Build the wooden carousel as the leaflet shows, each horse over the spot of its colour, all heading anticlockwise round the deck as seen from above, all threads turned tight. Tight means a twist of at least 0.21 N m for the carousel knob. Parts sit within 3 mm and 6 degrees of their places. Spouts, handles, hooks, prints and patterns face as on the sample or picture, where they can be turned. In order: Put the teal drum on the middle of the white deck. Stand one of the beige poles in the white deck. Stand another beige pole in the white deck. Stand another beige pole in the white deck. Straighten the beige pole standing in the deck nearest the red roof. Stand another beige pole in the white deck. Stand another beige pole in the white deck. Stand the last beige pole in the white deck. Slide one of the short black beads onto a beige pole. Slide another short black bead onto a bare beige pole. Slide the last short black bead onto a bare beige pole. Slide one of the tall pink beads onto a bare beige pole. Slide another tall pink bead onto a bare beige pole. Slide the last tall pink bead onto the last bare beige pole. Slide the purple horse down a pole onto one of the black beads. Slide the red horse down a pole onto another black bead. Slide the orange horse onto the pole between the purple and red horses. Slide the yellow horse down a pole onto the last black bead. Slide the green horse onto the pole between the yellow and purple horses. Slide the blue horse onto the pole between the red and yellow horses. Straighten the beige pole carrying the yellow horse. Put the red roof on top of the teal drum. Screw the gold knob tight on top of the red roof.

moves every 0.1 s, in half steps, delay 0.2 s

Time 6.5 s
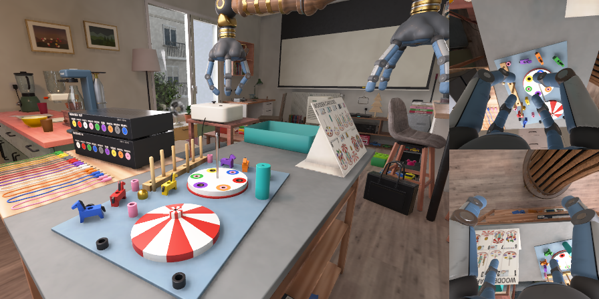C516 R630504419500600500400500498195t500390679i609500679m500609679r391500679e662462324 L504508478501600500600499502057t500538679i538500679m500461679r461500679e585437412

Le519454539
Le515452539
Le509460530
L504496498
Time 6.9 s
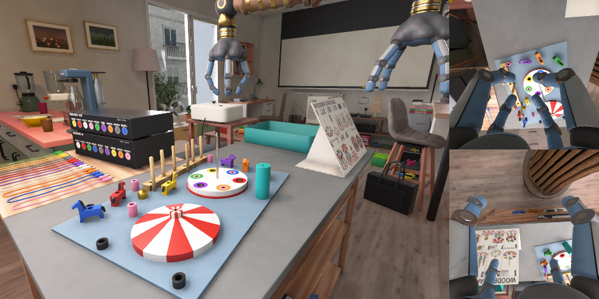C516 R630504419500600500400500498195t500390679i609500679m500609679r391500679e662462324 L504508478500600500600500502057t500538679i538500679m500461679r461500679e590428420

hold
hold
hold
hold
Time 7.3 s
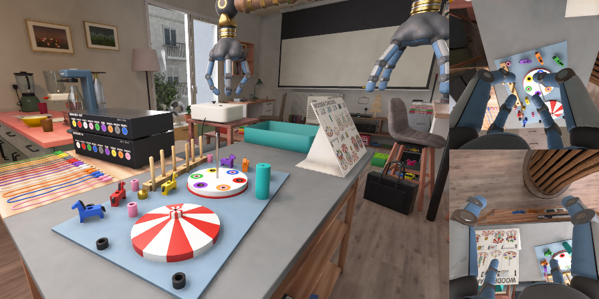C516 R630504419500600500400500498195t500390679i609500679m500609679r391500679e662461324 L504508478500600500600500502057t500538679i538500679m500461679r461500679e592423423

hold
R504502498
R502506498e500510508 Le498502506
R502510498e500516508 Le500506508
R504514498e500520508 Le500510506
R504518498e500522506 L502494498e500512506
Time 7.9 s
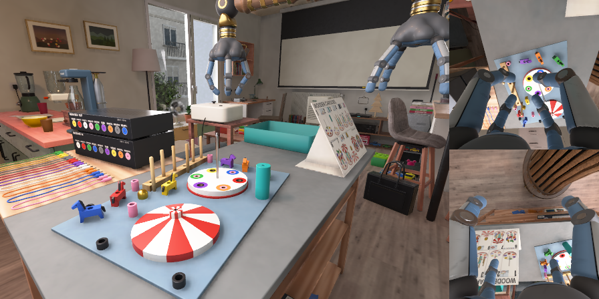C516 R630505419500600500400500498195t500390679i609500679m500609679r391500679e662462324 L504508478500600500600500503057t500538679i538500679m500461679r461500679e592424424

R502524496e500526506 Le500514508
R502526496e502528506 Le500516508
R502528496e502532506 Le500520508
R502532498e500536506 Le500522510
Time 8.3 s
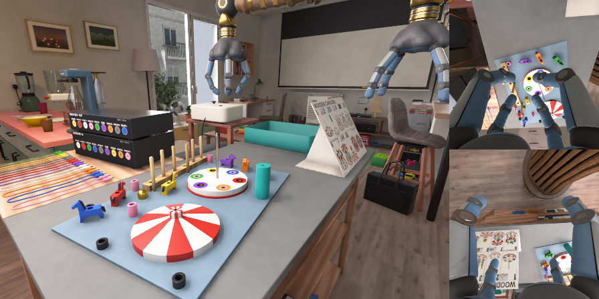C516 R630508420500600500400500498195t500390679i609500679m500609679r391500679e662467324 L504508478500600500600500503057t500538679i538500679m500461679r461500679e593427425

R502536498e500538506 Le502524510
R504538498e500540506 Le502524510
R504540498e500542506 Le500524512
R502540496e500542506 Le500524512
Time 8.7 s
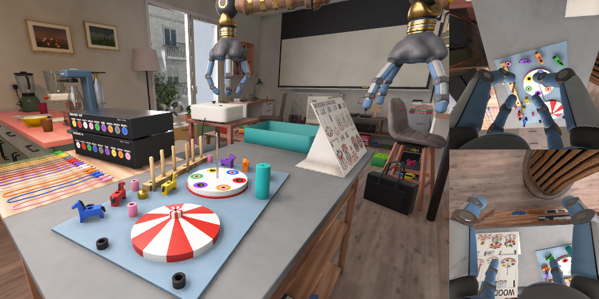C516 R630516419500600500400500498195t500390679i609500679m500609679r391500679e662474324 L504508478500600500600500503057t500538679i538500679m500461679r461500679e594432426

R502542496e502542506 Le500526510
R502542498e502542506 Le500526510
R502542498e500542506 Le500524510
R502542498e500542504 Le498524512
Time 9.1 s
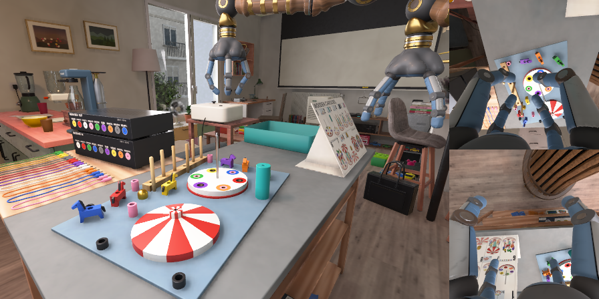C516 R630526419500600500400500498195t500390679i609500679m500609679r391500679e663483324 L504508478500600500600500502057t500538679i538500679m500461679r461500679e596437428

R504544498e500542504 Le498524510
R504542498e502542506 Le498524510
R502540496e502542506 Le498522510
R502538496e500542506 Le498522510
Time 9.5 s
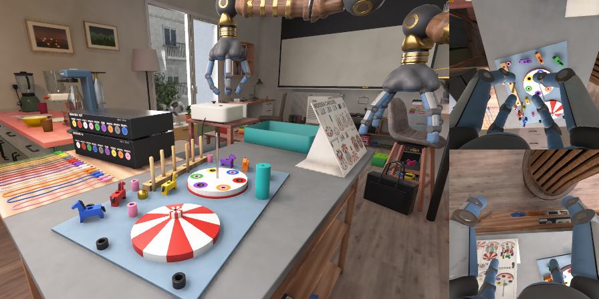C516 R630536419500600500400500498195t500390679i609500679m500609679r391500679e663492324 L504508478500600500600500502057t500538679i538500679m500461679r461500679e596443430

R502536498e500542506 Le498524510
R502532498e500542508 Le496524510
R502530498e500540508 L502498498e496520510
R502528498e500534508 Le496516510
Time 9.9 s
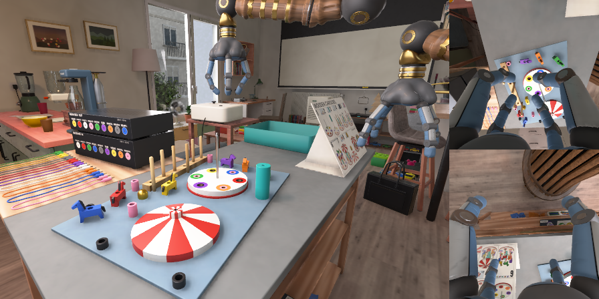C516 R630544419500600500400500498195t500390679i609500679m500609679r391500679e663501324 L504508478500600500600500503057t500538679i538500679m500461679r461500679e597449432

R504524498e500528506 Le496514508
R504520498e500522506 Le496512506
R502516498e500516506 L502500498
R500512496e500512506
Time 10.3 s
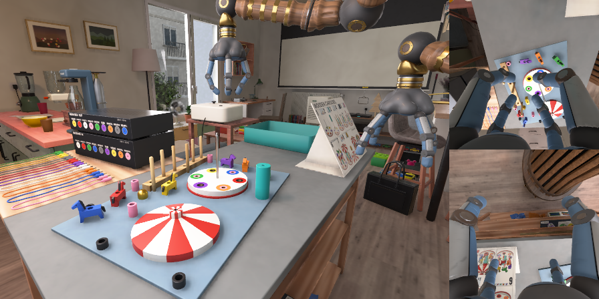C516 R630551419500600500400500498195t500390679i609500679m500609679r391500679e663509324 L504508478500600500600500502057t500538679i538500679m500461679r461500679e597453434

R502508498e500510504
R502504498
hold
hold
